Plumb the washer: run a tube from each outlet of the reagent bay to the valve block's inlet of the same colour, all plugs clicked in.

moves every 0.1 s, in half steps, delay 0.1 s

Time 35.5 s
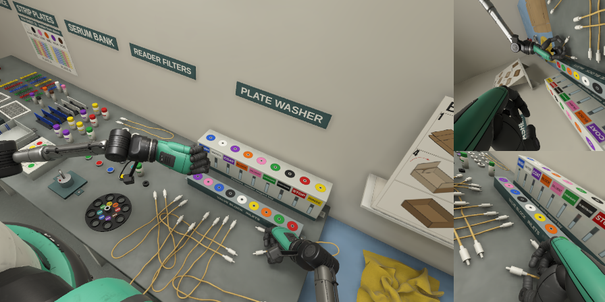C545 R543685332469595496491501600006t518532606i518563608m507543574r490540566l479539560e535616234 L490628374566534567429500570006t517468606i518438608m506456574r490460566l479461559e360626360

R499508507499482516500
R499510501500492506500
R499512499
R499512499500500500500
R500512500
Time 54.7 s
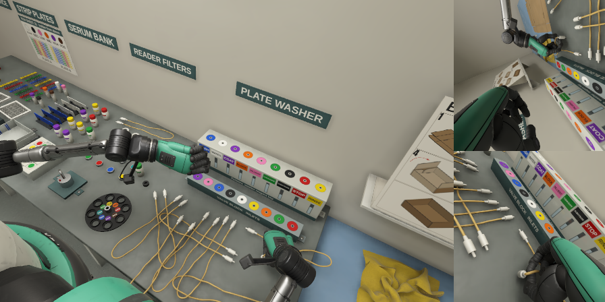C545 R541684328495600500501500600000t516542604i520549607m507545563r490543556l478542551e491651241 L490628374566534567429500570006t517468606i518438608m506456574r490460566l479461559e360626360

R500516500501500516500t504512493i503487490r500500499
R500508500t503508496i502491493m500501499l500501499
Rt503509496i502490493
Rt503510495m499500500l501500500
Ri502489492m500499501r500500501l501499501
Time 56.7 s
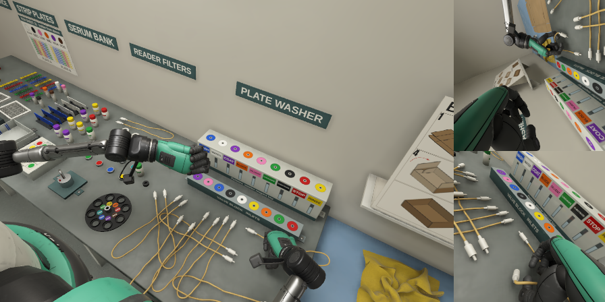C545 R540684328487599500501500600006t517532606i518562608m507544574r490541566l479539559e493651243 L490628374566534567429500570006t517468606i518438608m506456574r490460566l479461559e360626360

R500504497t500494500i499506500
R499508496t499488501i498511500
R500510494t499488500i498511500
R500510494t499493500i499507500
R499506493
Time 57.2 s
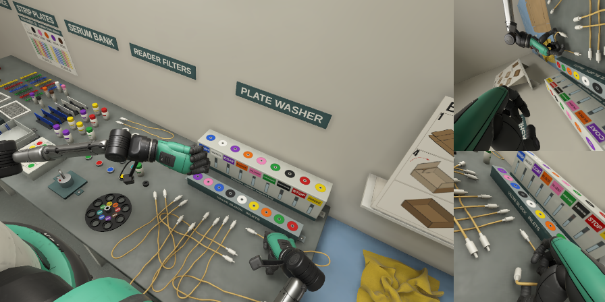C545 R540685327487599500501500600023t516521607i516573608m507544574r490541566l479539559e493651242 L490628374566534567429500570006t517468606i518438608m506456574r490460566l479461559e360626360

R499502493
hold
R501498499
R501496499
hold
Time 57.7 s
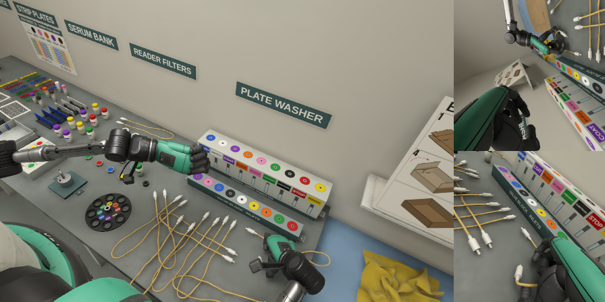C545 R540686326486599500501500600024t516520607i516575608m507544574r490541566l479539559e493651242 L490628374566534567429500570006t517468606i518438608m506456574r490460566l479461559e360626360

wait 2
R500500497t499494503i499505503
R500498494t499489510i499511511
R500494492t499490511i499508510
R499492490i500506507
R499492490t499498503i500502502
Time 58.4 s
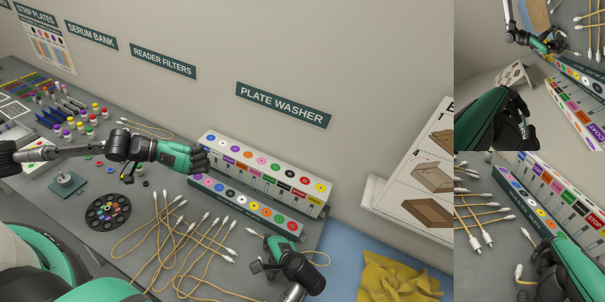C545 R540685325487599500501500600039t515510615i515584617m507544574r490541566l479539559e492651241 L490628374566534567429500570006t517468606i518438608m506456574r490460566l479461559e360626360

R499492490t499499501
R500490492t500499500
R501490493
R500486494
R500482497
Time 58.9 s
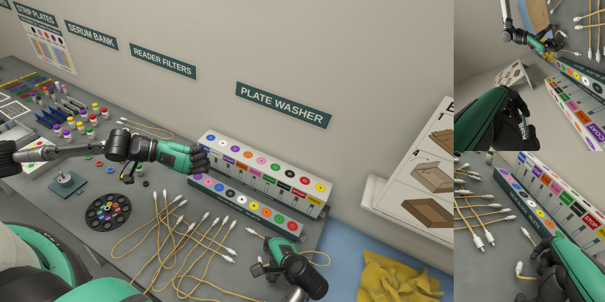C545 R540683322487599500501500600042t515508618i515586619m507544574r490541566l479539559e492651239 L490628374566534567429500570006t517468606i518438608m506456574r490460566l479461559e360626360

R500476500e501502507
R500474503
hold
R499494501
hold
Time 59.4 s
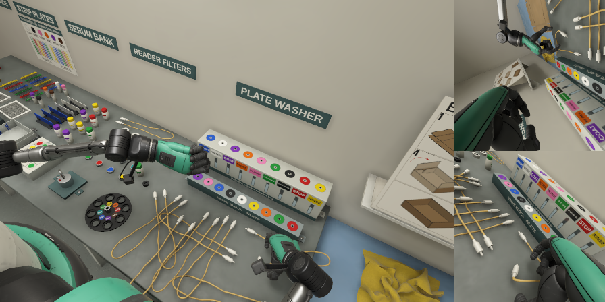C545 R540678322487599500501500600042t515507618i515586619m507544574r490541566l479539559e493651240 L490628374566534567429500570006t517468606i518438608m506456574r490460566l479461559e360626360

hold
R500486500500504500500t500502497i500497496
R500472500500512500500t501509489i501492488
R499464496500534497500t501512489i501489489
R496466493499558496500t501511492i501489493e462506482
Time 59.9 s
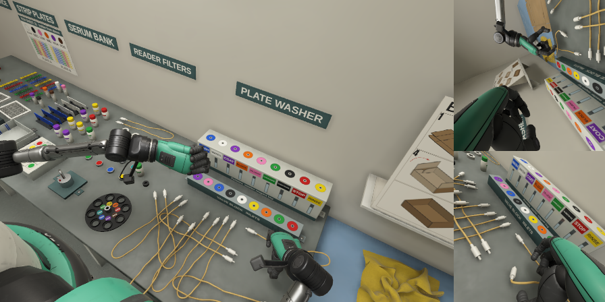C545 R540674322487599501508500600033t516514612i516579611m507544574r490541566l479539559e493651240 L490628374566534567429500570006t517468606i518438608m506456574r490460566l479461559e360626360

R493472493497578494500t501509497i501490498e463502466
R491482494494590494500t502510499i502489500e473498462
R491488494494596494500t501508500i500495500e474500480
R491492494494596494500i501495500e484504501
R490504496493592496500t500504500i500497500e500504517
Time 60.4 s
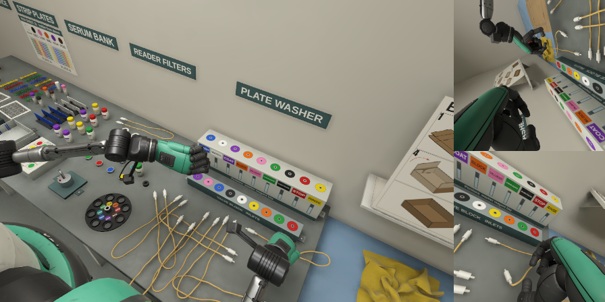C545 R538668320496600504580501560010t517529607i517565608m507544574r490541566l479539559e483652234 L490628374566534567429500570006t517468606i518438608m506456574r490460566l479461559e360626360

R492520497492584497500t500498498i501495498m500500499r500500499e514502525
R494544497492572497500t500497500i500498500m499500500r500499500e511502528
R494562497492560500500t500502500e510502524
R494556497494542500500t501506498i501495498m500500499r500500499l500500499e504502521
R499538499496526499500t500501500i500500501m500499500r500501500l500500501
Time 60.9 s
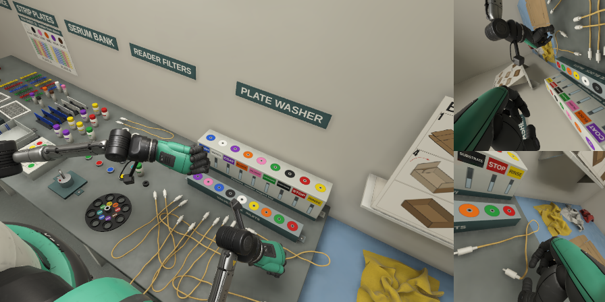C545 R537678319500600499600500507008t517530606i518562607m506544574r490540566l479539559e485652239 L490628374566534567429500570006t517468606i518438608m506456574r490460566l479461559e360626360

R499520499497512500500t500502499i500498499l501500500
Rt500499501i499503501m500500501r500500501l501500501
Rt500500501
hold
R500500500
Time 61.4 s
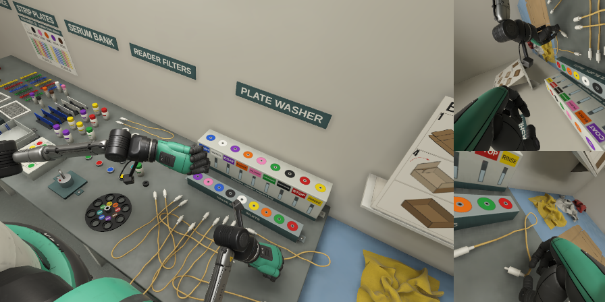C545 R537682319500600498600500499005t517532606i518562607m506544574r490540566l479539560e484653241 L490628374566534567429500570006t517468606i518438608m506456574r490460566l479461559e360626360

hold
R500502500500502500500
R501506499
R503514497500502500500
R503520497500502500500
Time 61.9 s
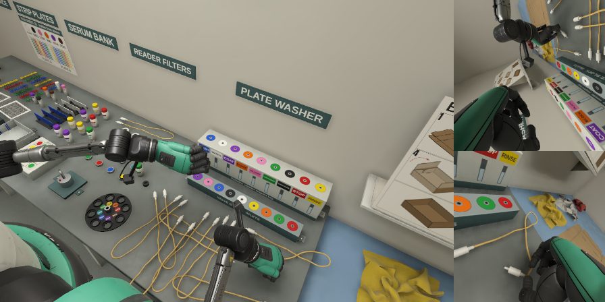C545 R537683319500600498600500498006t517532606i518562607m506544574r490540566l479539560e484653241 L490628374566534567429500570006t517468606i518438608m506456574r490460566l479461559e360626360

R501522499500502500500
R500520497
R499514499
R500508500
R500502500
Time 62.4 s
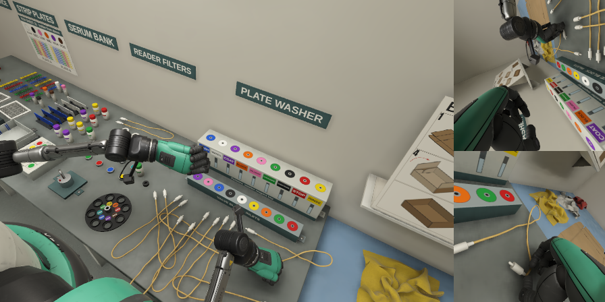C545 R537688319500600498600500497006t517532606i518562607m506544574r490540566l479539560e483653240 L490628374566534567429500570006t517468606i518438608m506456574r490460566l479461559e360626360

hold
hold
hold
hold
hold
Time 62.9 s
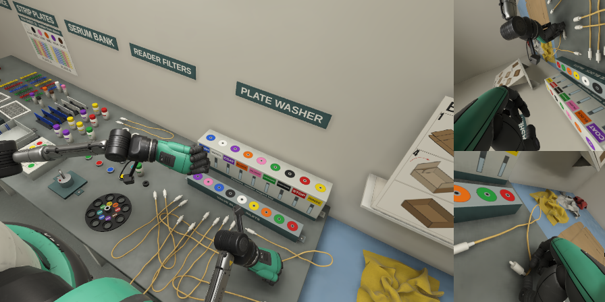C545 R537688319500600498600500497006t517532606i518562607m506544574r490540566l479539560e483653240 L490628374566534567429500570006t517468606i518438608m506456574r490460566l479461559e360626360

hold
hold
hold
hold
R494500506500522500500e514500520
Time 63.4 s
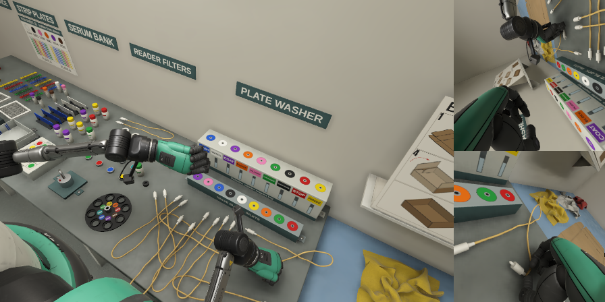C545 R537688319500600498600500497006t517532606i518562607m506544574r490540566l479539560e483653240 L490628374566534567429500570006t517468606i518438608m506456574r490460566l479461559e360626360

R490498510499544501500e526498540
R490496510499550501500e523498548
R492496509500542500500e506500545
R494498506500524500500
hold
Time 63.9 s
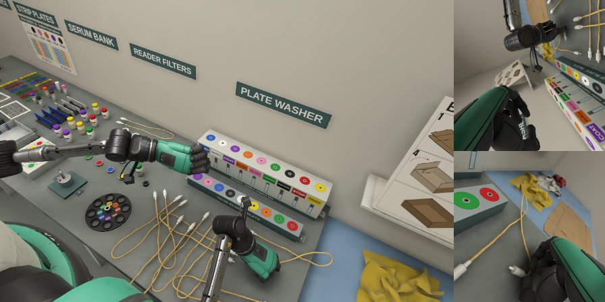C545 R535687321500600498593500463006t517532606i518562607m506544574r490540566l479539560e486653250 L490628374566534567429500570006t517468606i518438608m506456574r490460566l479461559e360626360

hold
hold
hold
hold
hold
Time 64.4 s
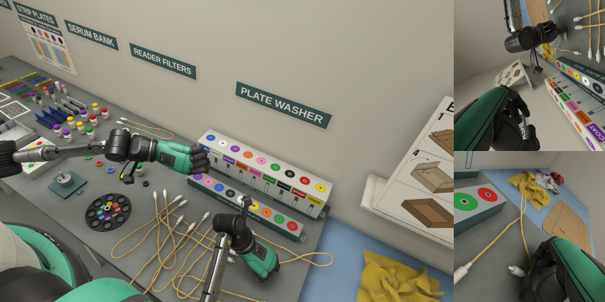C545 R535687321499600498593500463006t517532606i518562607m506544574r490540566l479539560e486653250 L490628374566534567429500570006t517468606i518438608m506456574r490460566l479461559e360626360

hold
hold
hold
hold
hold
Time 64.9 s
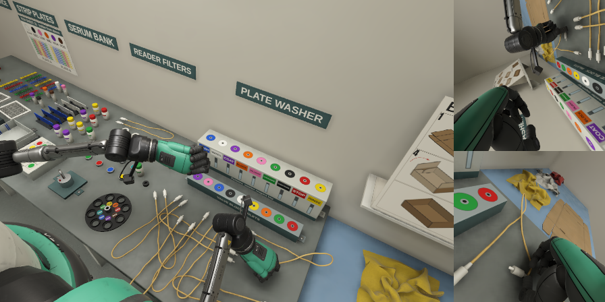C545 R535687321499600498593500463006t517532606i518562607m506544574r490540566l479539560e486653250 L490628374566534567429500570006t517468606i518438608m506456574r490460566l479461559e360626360

R496498501500514500500
R492496506500530500500
R489494511500542500500
R490492513499548501500e471496567
R493490510499536501500e465496555
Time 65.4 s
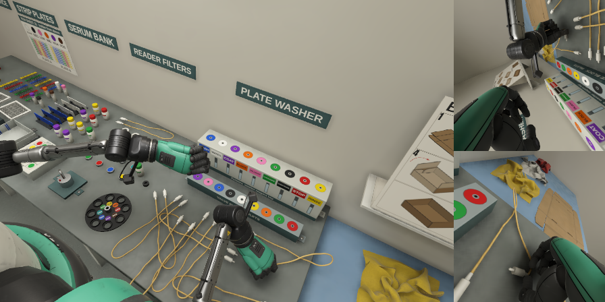C545 R533686322499600498582500443006t517532606i518562607m506544574r490540566l479539560e484653256 L490628374566534567429500570006t517468606i518438608m506456574r490460566l479461559e360626360

R494490506500518500500e469496534
Re483498514
hold
hold
hold
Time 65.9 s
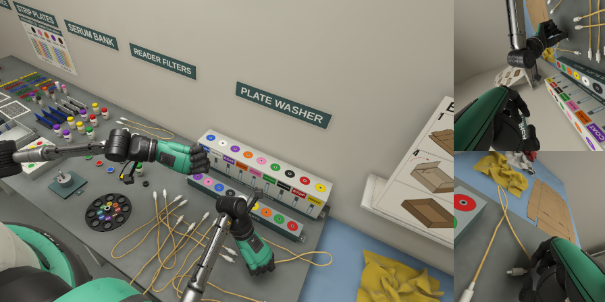C545 R532685323499600498575500433006t517532606i518562607m506544574r490540566l479539560e478652265 L490628374566534567429500570006t517468606i518438608m506456574r490460566l479461559e360626360

hold
hold
hold
hold
hold
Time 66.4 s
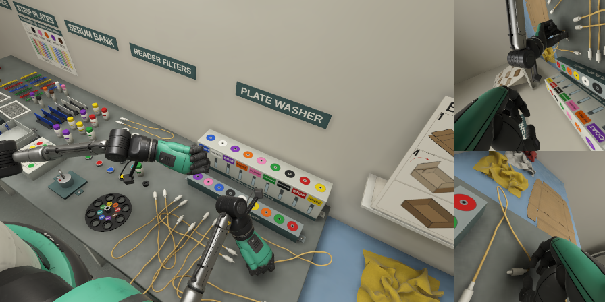C545 R532685323499600498575500433006t517532606i518562607m506544574r490540566l479539560e478652265 L490628374566534567429500570006t517468606i518438608m506456574r490460566l479461559e360626360

hold
hold
hold
R503500497t500505500i500496501
R504502496
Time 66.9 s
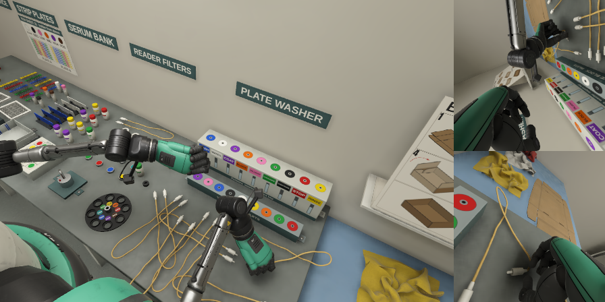C545 R532685323499600498575500433006t517532606i518562607m506544574r490540566l479539560e478652265 L490628374566534567429500570006t517468606i518438608m506456574r490460566l479461559e360626360

Ri501495500
Ri501494500
Rt500501500i501494500
Rt500501500i500495500
Rt500502500i500495499
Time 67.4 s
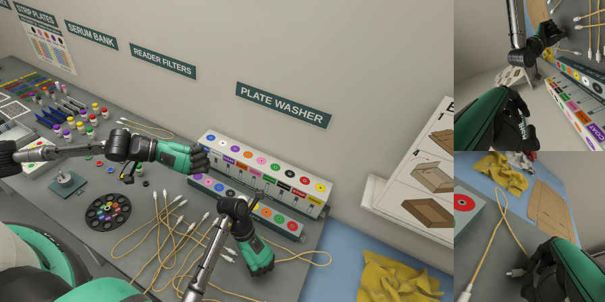C545 R533685323499600498575500433000t517537606i519553608m506544574r490540566l479539560e478652264 L490628374566534567429500570006t517468606i518438608m506456574r490460566l479461559e360626360

Rt500503500i501495498
Rt500504500i501495498
Rt500505500
hold
Rt500506499
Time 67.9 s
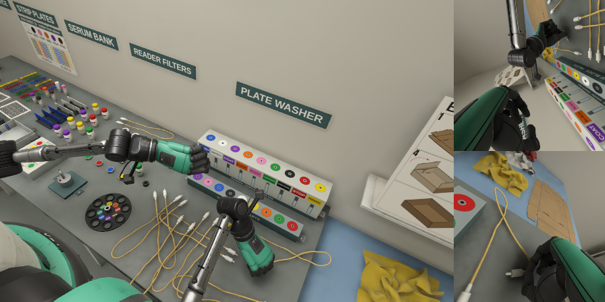C545 R533685323499600498575500433000t517539608i519550608m506544574r490540566l479539560e478652264 L490628374566534567429500570006t517468606i518438608m506456574r490460566l479461559e360626360

hold
Rt501507498
Rt501502498i500498498
Rt501505497i501496497m500500499r500500499l500500499
Rt501507495i501493495m500500497r500500497l500500497
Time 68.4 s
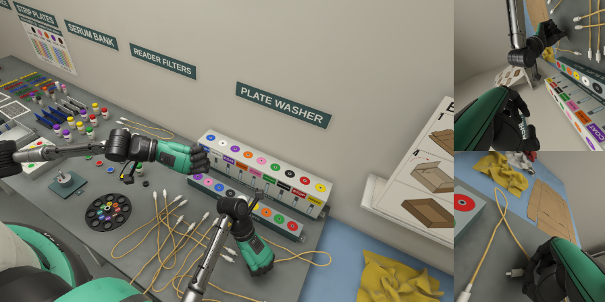C545 R533685323499600498575500433000t517541608i519552609m506544574r490540566l479539560e478652264 L490628374566534567429500570006t517468606i518438608m506456574r490460566l479461559e360626360

Rt502508495i502492495
Rm500500497r500500497l501500497
Rm500500497r500500497l501501497
Rm500500497r500500497
Rm500500497r500500497l500500498
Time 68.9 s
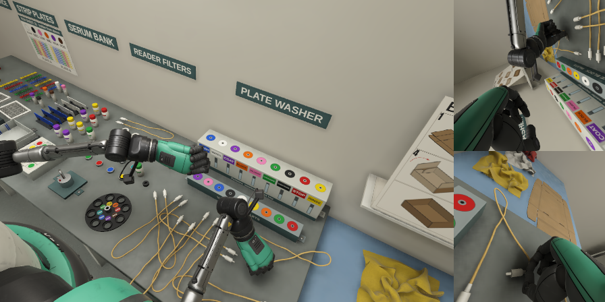C545 R533685323499600498575500433000t517541607i519551608m506544570r490540561l479540555e478652264 L490628374566534567429500570006t517468606i518438608m506456574r490460566l479461559e360626360

Rm500500497r500501497l500500498
Rm500500497l500500498
Rm500500497r500501498l500501498
Rm500500497r500501498
Rl500501499
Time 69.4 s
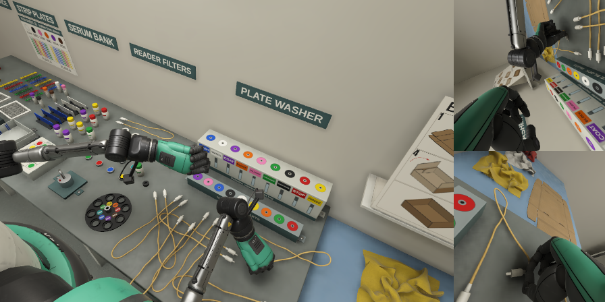C545 R533685323499600498575500433000t517541607i519551608m507544565r490541558l479540552e478652264 L490628374566534567429500570006t517468606i518438608m506456574r490460566l479461559e360626360

Rm500501498r499501499l500501499
Rr499501499l500501499
hold
Rr500501499
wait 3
Rt501507496i501494496r500500501l500500501
Rt501501498i500500498m500499504r500499502
Rt500493500i499508499m500497506r500498506l501498504
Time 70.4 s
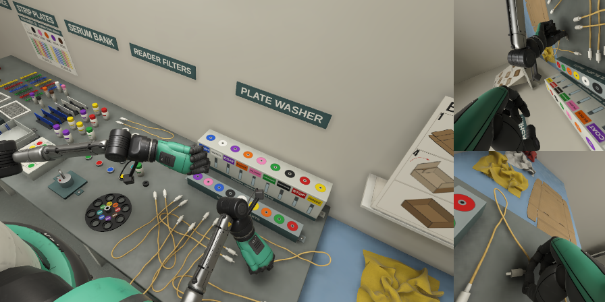C545 R533685323499600498575500433000t517541607i519551608m507545563r490543556l478542551e478652264 L490628374566534567429500570006t517468606i518438608m506456574r490460566l479461559e360626360

Rt501491500i499511500m500499510r500497506l501498507
Rr500499507
hold
Rt500498500m500501502r500500502l500500502
Rr500500502
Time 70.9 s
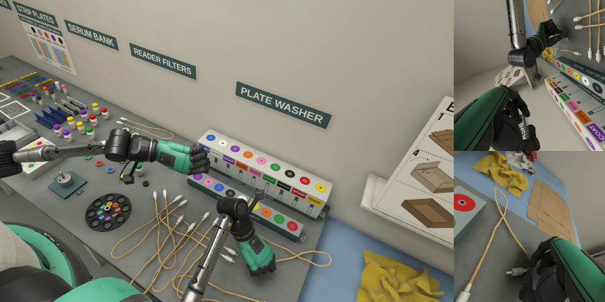C545 R533685323499600498575500433005t518533607i518562608m507543573r490540565l479540558e478652264 L490628374566534567429500570006t517468606i518438608m506456574r490460566l479461559e360626360

Rr500500501
hold
R500498500
R500494500
R500492500
R500492500
hold
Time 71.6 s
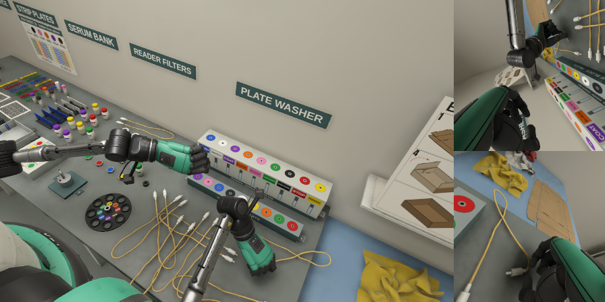C545 R533684323499600498575500433006t518532607i518562608m507544574r490540566l478539559e478652264 L490628374566534567429500570006t517468606i518438608m506456574r490460566l479461559e360626360

hold
R500498500
hold
hold
hold
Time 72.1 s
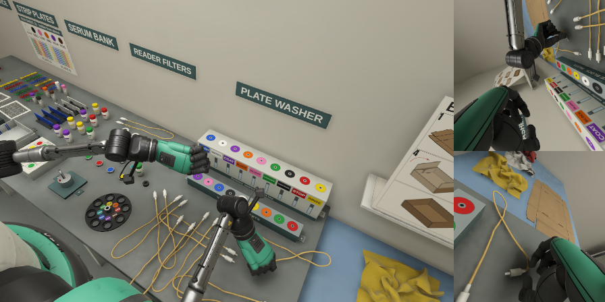C545 R533683323499600498575500433006t518532607i518562608m507544574r490540566l478539559e478652265 L490628374566534567429500570006t517468606i518438608m506456574r490460566l479461559e360626360

hold
hold
hold
hold
hold
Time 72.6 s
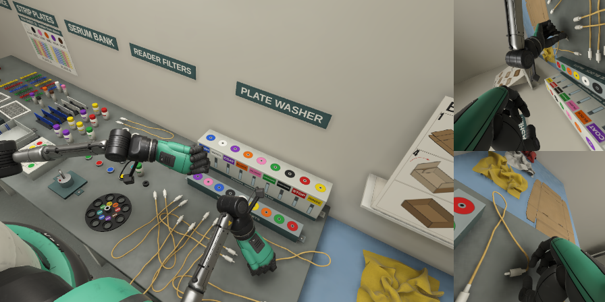C545 R533683323499600498575500433006t518532607i518562608m507544574r490540566l478539559e478652265 L490628374566534567429500570006t517468606i518438608m506456574r490460566l479461559e360626360

hold
R501500499501492499500
R501500499506480497500e515506465
R503498494513464493500
R504498493517448491500
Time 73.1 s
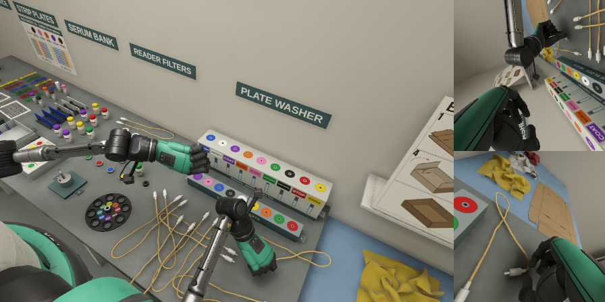C545 R533683323500600500579500438006t518532607i518562608m507544574r490540566l478539559e479653261 L490628374566534567429500570006t517468606i518438608m506456574r490460566l479461559e360626360

R504498493521436490500e525500387
R504498493524430490500e535488374
R504500493525430494500e531478378
R504498496523438497500e524472397
R503496497516454499500
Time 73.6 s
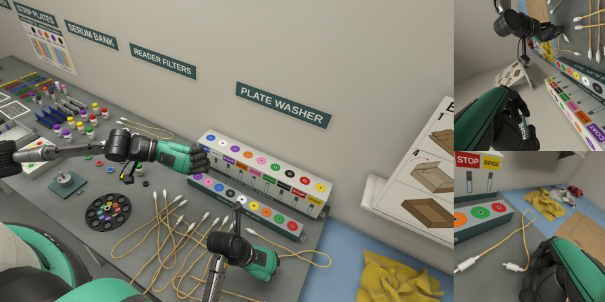C545 R534684322501598519600501490006t518532607i518562608m507544574r490540566l478539559e486651234 L490628374566534567429500570006t517468606i518438608m506456574r490460566l479461559e360626360

R501496499511472500500
R501500499506486500500
R501500499503496500500
hold
hold
